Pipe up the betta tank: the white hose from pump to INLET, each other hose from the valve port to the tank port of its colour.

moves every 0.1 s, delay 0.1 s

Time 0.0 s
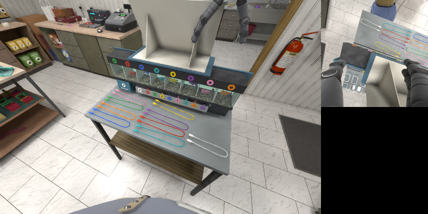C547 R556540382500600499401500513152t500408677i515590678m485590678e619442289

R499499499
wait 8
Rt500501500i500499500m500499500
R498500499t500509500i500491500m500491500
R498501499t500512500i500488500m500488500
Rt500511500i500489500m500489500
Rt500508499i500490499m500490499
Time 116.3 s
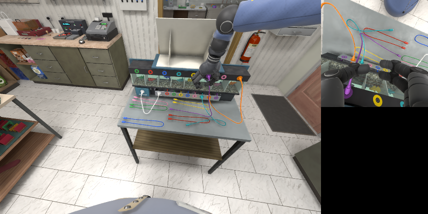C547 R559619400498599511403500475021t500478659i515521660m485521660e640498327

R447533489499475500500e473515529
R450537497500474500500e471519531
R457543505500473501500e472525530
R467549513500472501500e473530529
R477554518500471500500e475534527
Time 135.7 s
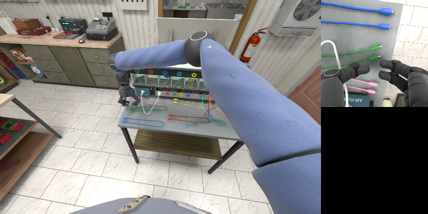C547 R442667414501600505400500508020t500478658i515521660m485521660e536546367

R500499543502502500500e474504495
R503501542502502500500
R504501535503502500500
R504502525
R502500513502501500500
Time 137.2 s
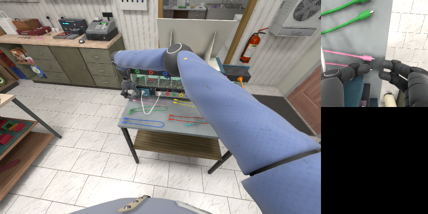C547 R438674440501600508401500513020t500478658i515521660m485521660e515556362

R497509499
R499505491
R499500484
R499498480
R498498479
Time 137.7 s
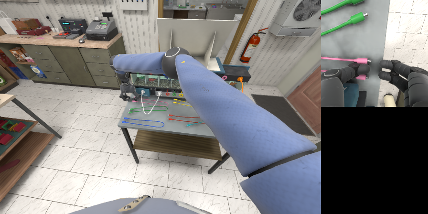C547 R436677434501600509401500513020t500478658i515521660m485521660e517556362

R498498480
R498497482
R499491488500497500500
R502484495500492500500
R506482497499484500500
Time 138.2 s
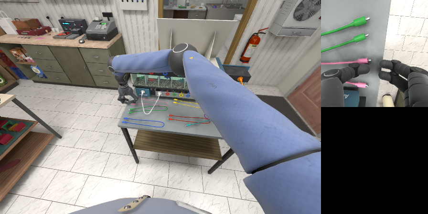C547 R436674427501600510400500507020t500478658i515521660m485521660e523553364

R507484496499477500500
R508488495500473500500
R509491496500472500500e516493503
R509494495500472500500
R509495496500471500500
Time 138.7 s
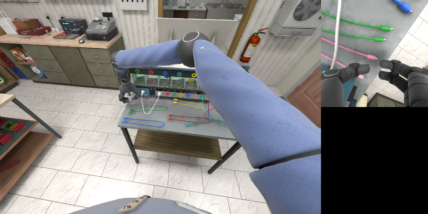C547 R440668425496600508409500458020t500478658i515521660m485521660e532544366

R508495496500471500500
R509498495500471500500
R509498496500471500500
R508498496500472500500e507489500
R508499495500472500500e504487499
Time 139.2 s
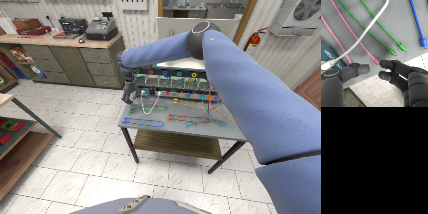C547 R444667423492600505445500416020t500478658i515521660m485521660e538537366

R508499496500471500500e503489499
R508500496500472500500e503492499
R508501497500474500500e501493499
R506503497500480500500e499496499
R503504497500487501500
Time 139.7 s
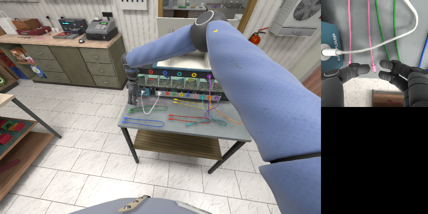C547 R449668422490599501492500400020t500478658i515521660m485521660e540530366

R502502498500493500500
hold
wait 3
R499499499
hold
hold
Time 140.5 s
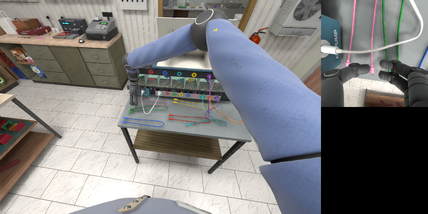C547 R449669422490599500498500400020t500478658i515521660m485521660e540530366

hold
R497509502497496500500e492520502
R495518504494492500500e482534502
R492519504495493500500e482535501
R491513501498496500500e487530500
R495506499
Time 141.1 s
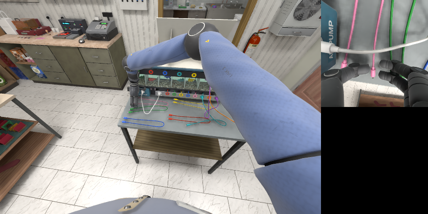C547 R447676423490599493507493400020t500478658i515521660m485521660e534543366

R499500498500500500500
hold
R500499499
hold
hold
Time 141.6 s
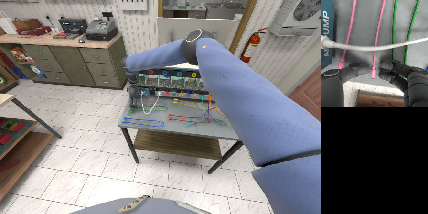C547 R446677423490599492508493401020t500478658i515521660m485521660e534544366

hold
Rt500505500i500496500m500496500
Rt500506500i500495500m500495500
Rm500495500
Rt500504500i500495500m500495500
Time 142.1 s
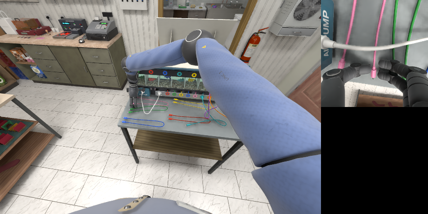C547 R446677423490599492508493401012t500482658i515517660m485518660e534544366

Ri500495500m500495500
Rt500503500i500495500m500495500
Rt500498500i500495500m500500499
Ri500495500m500501500
Ri500495500
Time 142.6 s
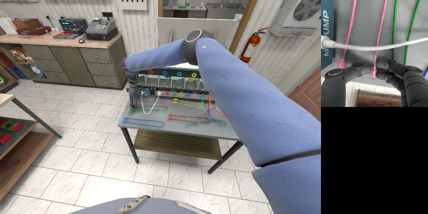C547 R446677423490599492508493401007t500483659i515511660m485514660e534544366

Ri500495500
Ri500495500
Ri500495500
Rt500503499i500499499m500498499
Rt500505498i500499498m500497498
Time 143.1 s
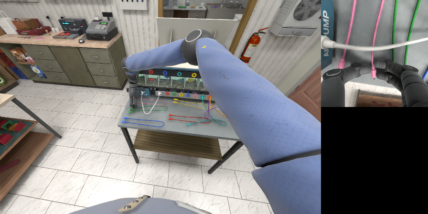C547 R446677423490599492508493401005t500482659i515505661m485515660e534544366

hold
R503497499m500497499
R507493499
R513486500501500500500
R516480500502500500500
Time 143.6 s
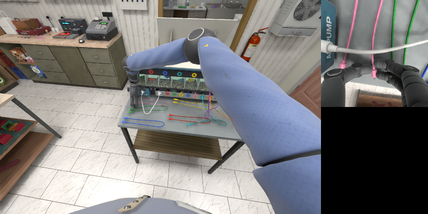C547 R449674423490599493508493401004t500484658i515507660m485514660e538541366

R514478500502500500500
R511481499502500500500
R505488499
hold
hold
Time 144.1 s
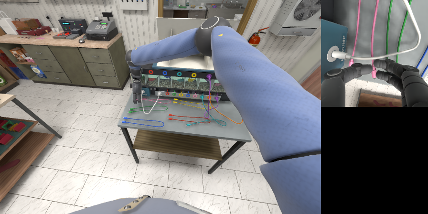C547 R454667424490599496508496400004t500484658i515507660m485514660e545535367

hold
R501489498t500504498i500497498m500496498
R503477496500501500500t500507497i500495497m500494497
R510465491500502500500t500509495i500493496m500492496
R516457486500504500500
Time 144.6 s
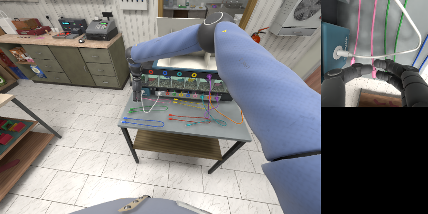C547 R456658422490599496506497400003t500485658i515506660m485514660e549529366

R524453481500506500500t500509495i500493496m500491496e536469495
R530453476500507500500t500510494i500492495m500490495e542469493
R534456473500508500500t500511494e547472491
R536459473499509500500i500491495m500489495e547475489
R537460473499509500500t500512493e547477487
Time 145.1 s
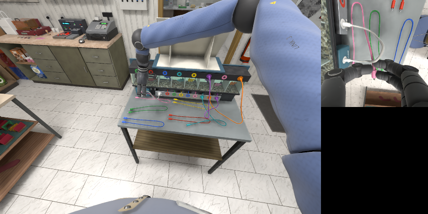C547 R470637411489599499494498400002t500485659i515505660m485514660e569515363

R539460475499510500500i500490495e547478484
R541461477499511500500t500513492i500490494m500488494e547480482
R543463479499511500500t500514492e547483481
R544464483499512500500i500489493m500487493e546483479
R547466486499514500500t500515491e545484476
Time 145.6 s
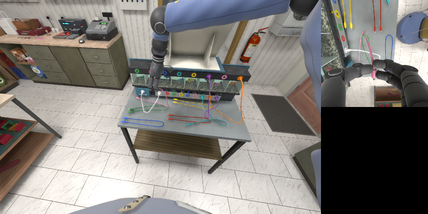C547 R496614398488599502471498404001t500485659i515505660m485513660e602500350

R548467487499515500500
R550469487499517499500
R551471485500519499500t500516490i500488493m500485493
R551473483500522500500e545491468
R551476481500525500500t500517489i500487492m500484492e544493467
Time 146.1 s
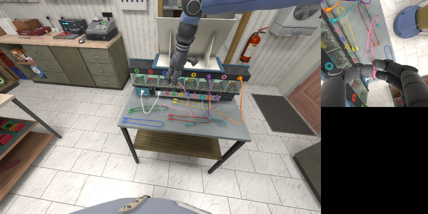C547 R524597391488599507440499420001t500485659i515505660m485513661e628493334

R552479481500527499500e541493465
R554488486499528499500t500518488i500486491m500484491e535487462
R557497494499528499500e531488464
R556506503500526499500e526491469
R555513509500524500500e524501476
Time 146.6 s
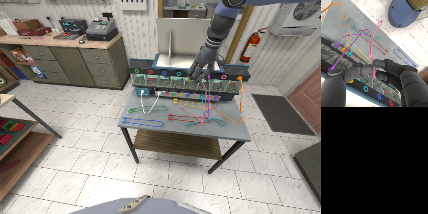C547 R554593387494599512408499460001t500486659i515504660m485513661e647488314

R553517514500523500500e523513484
R552521516500522499500e521519490
R550523519500520499500e517521494
R547523521500519499500e514520497
R546523523501519499500e511520500
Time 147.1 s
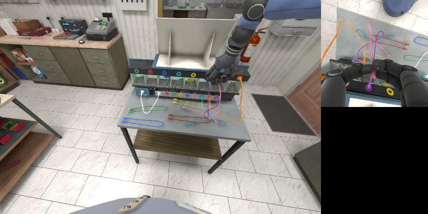C547 R583606397499599513400499500001t500486659i515504660m485513661e657496308

R543521526501517499500e507518503
R535517527501513499500
R526513525501510499500
R515507521501506499500
R506503516
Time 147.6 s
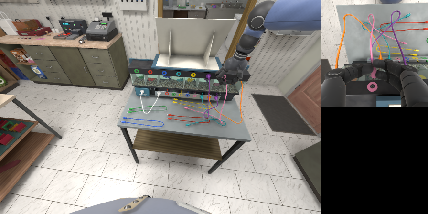C547 R601615411502599513403499523001t500486659i515504660m485513661e658503311

R501500509t500518489
R498498502501500499500t500514491i500490493m500487493
Rt500511494i500492496m500490495
Rt500510494i500493496
R499499499
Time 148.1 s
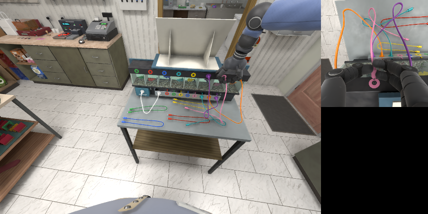C547 R602615413503599514403500523001t500485660i515505661m485513661e657504312

hold
hold
hold
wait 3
R498497499
hold
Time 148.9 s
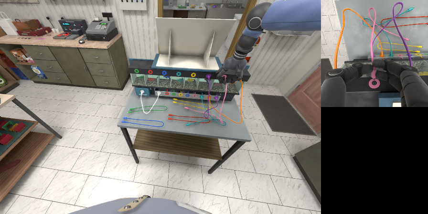C547 R602616413503599514403500523001t500485660i515505661m485513661e657504312

hold
hold
R500498504496499500500
R501498508494498501500
R499499509496499501500
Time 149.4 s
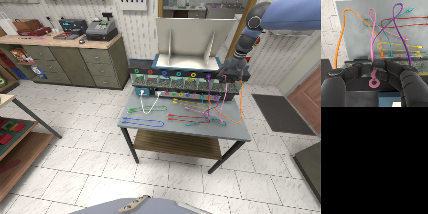C547 R602615415502599510402500522001t500485660i515505661m485513661e655503316

R499500506
R500499504
R500498503
Re496499504
Rt500512493i500491495m500489495
